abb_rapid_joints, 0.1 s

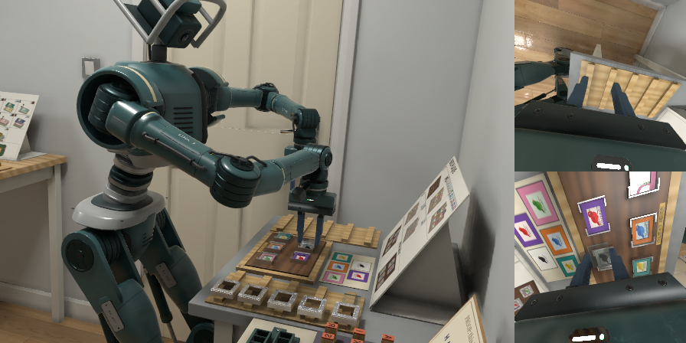R joints 68 9 -80 85 -112 94 -17, 444 20 849, 0 -1 -100, -100 0 0, 33. L joints 86 73 -95 125 -96 84 -37, 358 296 906, 0 1 -100, 100 1 0, 43. Torso joints 381. Base. Camera 648 -1158 1282, -28 93 -22, 95 30 6
T_ROB_R: MoveAbsJ [68.0,9.3,-79.8,84.9,-112.4,94.3,-17.1], vmax, fine, tool0;
T_ROB_R: g_MoveTo 33.1;
T_ROB_L: MoveAbsJ [86.4,72.7,-94.5,124.9,-95.8,84.4,-37.1], vmax, fine, tool0;
T_ROB_L: g_MoveTo 43.1;
Set_torso [380.7];
Set_base [0.0,0.0,0.0];

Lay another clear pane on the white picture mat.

T_ROB_R: MoveAbsJ [66.6,6.5,-79.3,83.3,-114.2,94.7,-16.3], vmax, fine, tool0;
T_ROB_R: g_MoveTo 27.3;
T_ROB_L: MoveAbsJ [86.4,72.7,-94.6,124.9,-95.9,84.3,-37.1], vmax, fine, tool0;
